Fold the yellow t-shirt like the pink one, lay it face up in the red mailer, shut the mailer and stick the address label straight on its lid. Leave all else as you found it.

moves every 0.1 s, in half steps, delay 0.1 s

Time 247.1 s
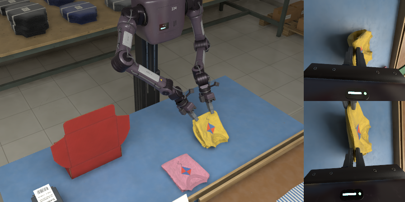C536 R564806618559580487548453426007e462705618 L589806634530588464530455416008e584749743

Le530490494
R502494501498500499500 L502492501498500499500e526492493
R504476493495500497500e503488495 L506476494497500498500e520492494
R509462487493500496500 L507462490493500496500
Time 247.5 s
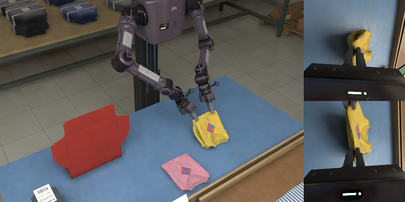C536 R565805618559580487548452427007e462705618 L590805634531588463530454416008e591747743

R509458487492500495500 L507458490491500496500
R507458490492502495500 L508458491492500495500
R506458494492502495500 L507460493493500496500
R505458496492500495500 L504460493493500496500
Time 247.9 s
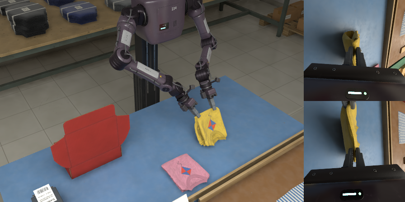C536 R566796615562576482546446429007e460701617 L591796631534584458528448419008e595745742

R501460498492500495500 L504460498492500495500
R500462500493502496500 L503460499492502495500
R498462503495506497500 L500462500493506496500
R496462507495512497500e495486497 L499462502495512497500
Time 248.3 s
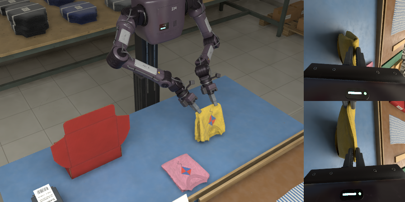C536 R567787614564573477543441432007e457698616 L592788630536580453525443422008e599743742

R493462515495514497500 L497464505497514498500
R490464520494514498500 L497464508497514498500
R489464521496514499500 L496464507497514498500
R488464523497514498500 L496464507495514497500
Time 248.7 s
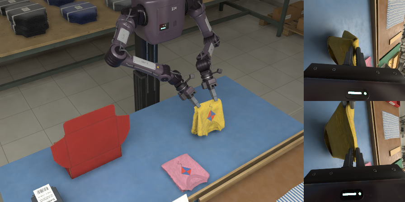C536 R565779617563571468535438430007e454696616 L591780631532579447516440421008e600743746

R489468521495514497500 L496468507494512498500
R489472521495514497500 L497470505496514499500e487506516
R490474522497516498500 L495474504498516499500e477510514
R491474521498518499500 L495474504498516499500e465516513
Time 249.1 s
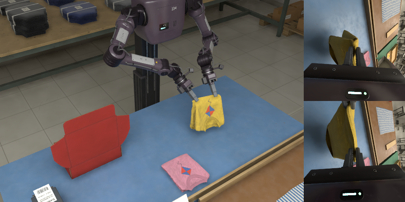C536 R562772621560569459526435428007e453696617 L591773631527576441506438422008e599743751

R493476522500518500500 L495476504498518499500e456518512
R492478523499518502500 L497476505498518499500e454518508
R493476522497518501500 L497476508497518501500e450518503
R493476522498518499500 L497476505497518501500
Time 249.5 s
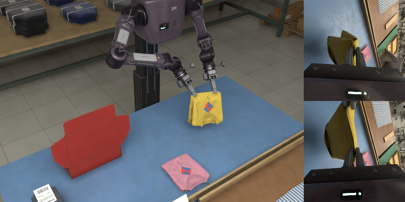C536 R561767626554569451516435426007e455699617 L590768632519576437496437423008e590747754

R494478524498518499500 L495478504500518500500
R495480526498518499500 L495478504500518500500
R495480523497518501500 L496480507498518499500
R494482524497518501500 L496482507498518499500
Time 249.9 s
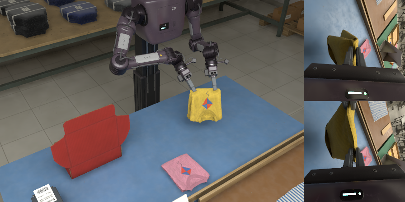C536 R560763630547568444506434425007e457712622 L589763633510575435485436425008e577751752

R495482526498520499500 L497482505500518500500
R497482527498520499500e520562554 L497484505500518500500e442500450
R497486527498518499500e524550547 L497486505498518499500e459496449
R496488524498516499500e523532531 L497490505498516499500e466494449
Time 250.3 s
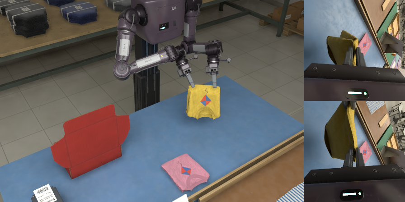C536 R559759636538567437495433426007e459729635 L588760634501574433474436428007e563751744

Re512514515 L498494503e480494465
Le495496485
hold
L499498502500500500500
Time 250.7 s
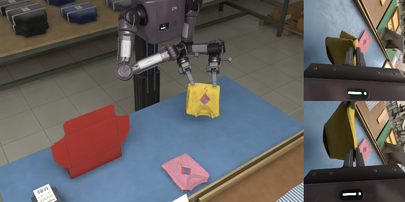C536 R558758638535567435491433426007e462734639 L588759634497574433470435430007e558751738

hold
hold
hold
R498498503500502500500
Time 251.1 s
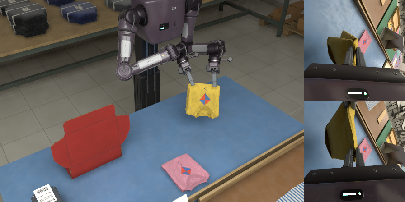C536 R558758638535567435491433426007e462734639 L588759634497574433470435430007e558751738

hold
hold
R501498503
hold
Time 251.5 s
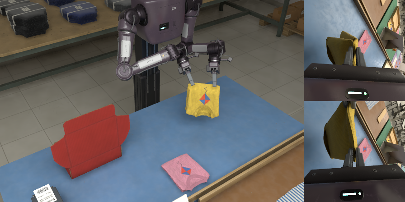C536 R558758638535567434491433426007e462734640 L588759634497574433470435430007e558751738

hold
Le513500502
Le527502506
hold
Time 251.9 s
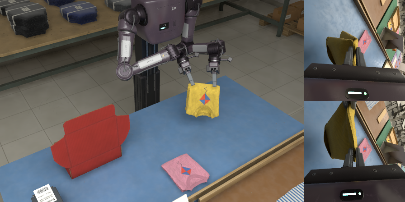C536 R558758638535567435490433426007e462734640 L588759634497574433470435430007e558751738

hold
hold
hold
B500499497
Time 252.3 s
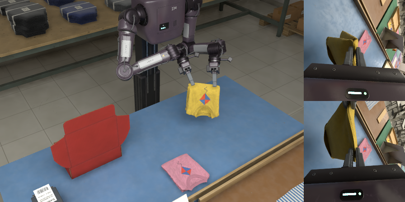C536 R559758638535567434491433426007e462734640 L588759634497574433470435430007e561751739

B500498489
B499496479
B499494468
L495498501 B499492459
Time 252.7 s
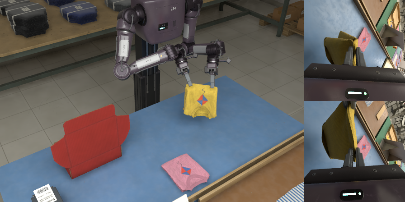C536 R554758635531567433487433427007e458734641 L583759630494574433467435431007e560751736

B499491450
B498489442
B498488436
B497487431
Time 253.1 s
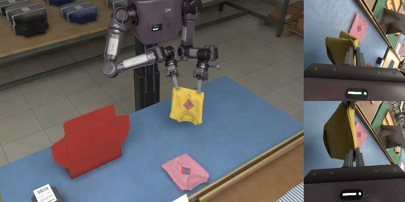C536 R533758627520567429476433430007e441734648 L561759617483574435457435437007e556751727

B497486426
L499498504 B497485423
B497485423
B497486423
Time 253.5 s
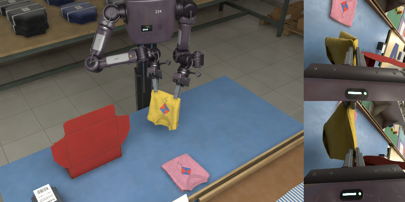C536 R502758622503567426460433437006e418734663 L527759606469574441443435449007e548751714

B498486424
B498487428
B497487433
B497488438
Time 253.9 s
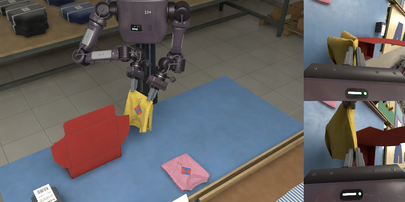C536 R471758624487567427447433448006e398734683 L491759603456574449433435463007e536751703

B498490445
B499492453
B499493462
B500494472
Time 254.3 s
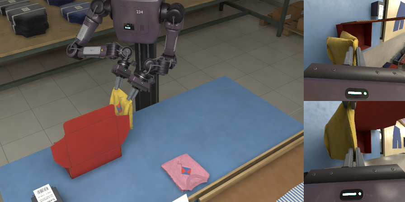C536 R449758631475567430439433458006e387734701 L466759606449574457428435475007e527751697

B500496483
B500498493
B504496499
B513490501
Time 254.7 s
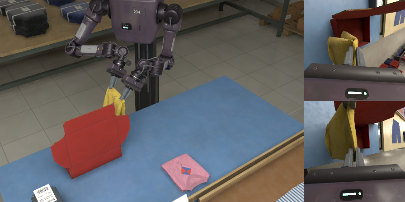C536 R443758632472567431437433460006e383734708 L459759607447574459427435478007e523751695

B523482500
B531474500
B538467500
R489502499 B544463500
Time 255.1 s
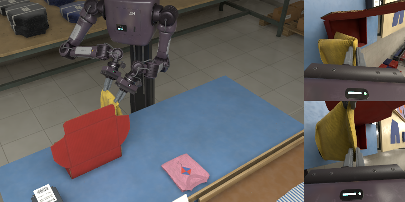C536 R433758625471567431438433460006e374734701 L449759599446574459427435478007e513751688

B547460499
B547460500
B546461500
B543464500
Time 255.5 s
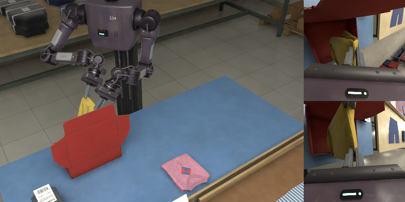C536 R408758609472567432437433460006e351734687 L424759584447574459427435478007e491751674

B538469500
B531475500
B523481500
B513489500
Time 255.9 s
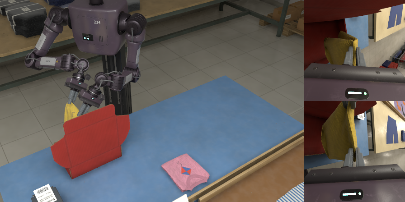C536 R390758598472567432437433460006e333734674 L407759573447574459427436478007e472751662

hold
hold
hold
hold
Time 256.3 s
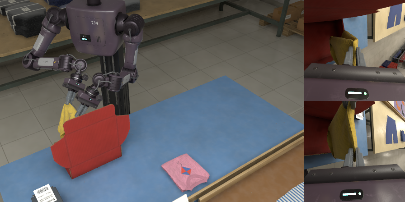C536 R390758598472567431437433460006e329734672 L406759572447574459427435478007e468751661

hold
R492502496500500500500
hold
hold
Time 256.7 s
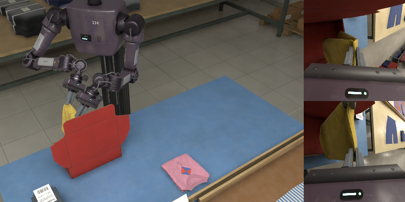C536 R389758597472567432437433460006e329734672 L405759571447574459427435478007e468751660

R504496507
hold
hold
R499500498
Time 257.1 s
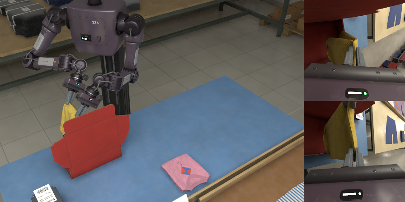C536 R389758597472567431438433460006e329734672 L405759572447574459427435478007e468751660

hold
hold
hold
hold
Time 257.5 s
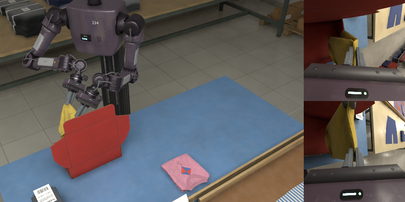C536 R389758597472567431437433460006e329734672 L405759572447574459427435478007e468751660

hold
hold
hold
hold
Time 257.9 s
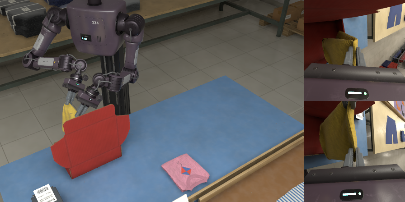C536 R389758597472567431437433460006e329734672 L405759572447574459427435478007e468751660

hold
hold
hold
hold
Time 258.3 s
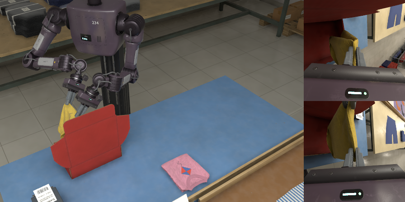C536 R389758597472567431437433460006e329734672 L405759572447574459427435478007e468751660

hold
hold
hold
hold
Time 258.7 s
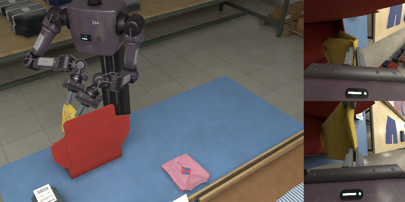C536 R389758597472567431437433460006e329734672 L405759572447574459427435478007e468751660

hold
hold
hold
hold
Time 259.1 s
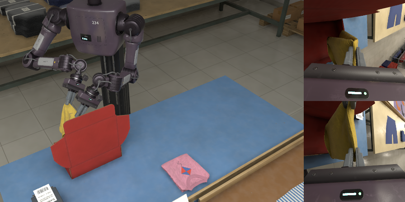C536 R389758597472567431437433460006e329734672 L405759572447574459427435478007e468751660

hold
hold
hold
hold
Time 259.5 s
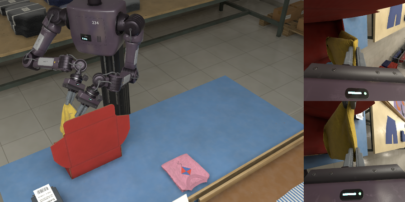C536 R389758597472567431437433460006e329734672 L405759572447574459427435478007e468751660

hold
hold
hold
hold
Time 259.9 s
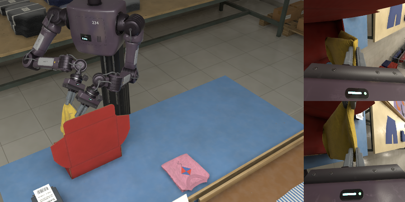C536 R389758597472567431437433460006e329734672 L405759572447574459427435478007e468751660

hold
hold
hold
hold
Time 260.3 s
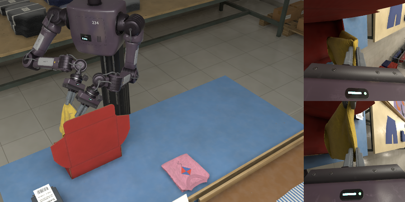C536 R389758597472567431437433460006e329734672 L405759572447574459427435478007e468751660

R503502482499500498500 L503502482499498498500
R505508463499498496500 L505508463499496496500
R508512458 L508512458496496495500
R507514462501498496500 L507514462496496495500
